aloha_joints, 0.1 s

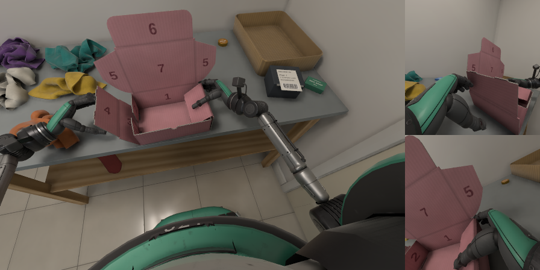R joints 7 21 -12 103 53 -32 39, 543 -94 842, 26 86 -43, 96 -28 2, 96, tips 23 -12 122, 21 99 126, 4 106 125, -12 107 122, -28 104 102. L joints 9 36 -2 82 126 -60 -48, 493 224 856, 5 -89 -46, -82 22 -52, 84, tips 15 3 125, 20 -96 126, 4 -97 125, -12 -97 122, -28 -98 106. Torso joints 250. Base. Camera 120 -14 1286, 49 -12 -86, -20 -98 2
[0.159, 0.629, -0.036, 1.437, 2.193, -1.052, -0.836, 0.88, 0.015, 0.003, 0.125, 0.020, -0.096, 0.126, 0.004, -0.097, 0.125, -0.012, -0.097, 0.122, -0.028, -0.098, 0.106, 0.120, 0.374, -0.217, 1.796, 0.930, -0.561, 0.682, 1.00, 0.023, -0.012, 0.122, 0.021, 0.099, 0.126, 0.004, 0.106, 0.125, -0.012, 0.107, 0.122, -0.028, 0.104, 0.102, 0.250, 0.000, 0.000, 0.000]

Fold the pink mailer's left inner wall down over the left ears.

[0.255, 0.592, -0.064, 1.337, 2.222, -1.183, -1.040, 0.88, 0.015, 0.004, 0.124, 0.021, -0.096, 0.126, 0.004, -0.097, 0.125, -0.012, -0.098, 0.122, -0.028, -0.097, 0.106, 0.120, 0.388, -0.233, 1.776, 0.986, -0.524, 0.628, 0.88, 0.013, -0.007, 0.123, 0.021, 0.093, 0.127, 0.004, 0.106, 0.125, -0.012, 0.107, 0.122, -0.028, 0.105, 0.102, 0.249, 0.000, 0.000, 0.000]
